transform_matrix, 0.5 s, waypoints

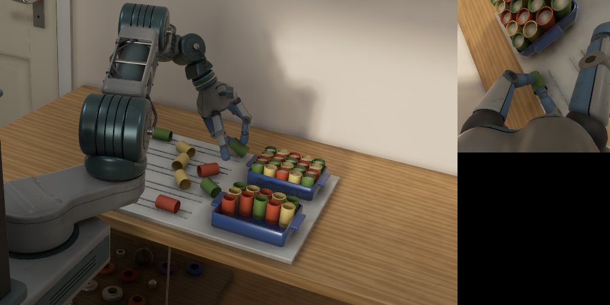R 698 -147 58, 9 -57 -82, -12 81 -57, 2, tips 0 -10 157, 122 0 140, 0 11 157, -122 0 140. Base. Camera -736 -620 764, 85 29 -44, 37 -93 9
matrix: -0.989 -0.120 0.088 0.698 -0.149 0.810 -0.567 -0.147 -0.004 -0.574 -0.819 0.058; gripper: 0.002; thumb: 0.000 -0.010 0.157; index: 0.122 0.000 0.140; middle: 0.000 0.011 0.157; ring: -0.122 0.000 0.140
base: 0.000 0.000 0.000

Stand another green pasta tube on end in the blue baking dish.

matrix: -0.991 -0.116 0.073 0.684 -0.137 0.837 -0.530 -0.153 0.000 -0.535 -0.845 0.092; gripper: 0.000; thumb: 0.000 -0.007 0.156; index: 0.116 0.000 0.145; middle: 0.000 0.008 0.155; ring: -0.116 0.000 0.145
